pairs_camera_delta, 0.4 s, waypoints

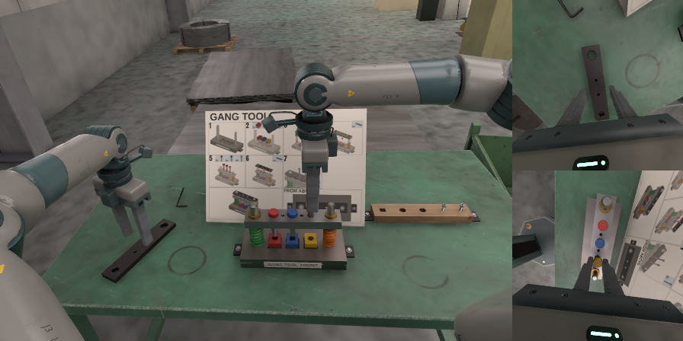R 122 68 750, 7 84 54, 9 -55 83, 23. L -293 159 849, 7 84 54, 87 22 -45, 57. Base. Camera 1485, -7 -84 -54

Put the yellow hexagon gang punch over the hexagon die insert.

R: position x=+1 y=+10 z=+7 grip=-23 | L: position x=+0 y=+0 z=+0 rotation rx=+0.0 ry=+0.0 rz=+0.1 | base forward=+0 left=+0 turn_left=+0.0
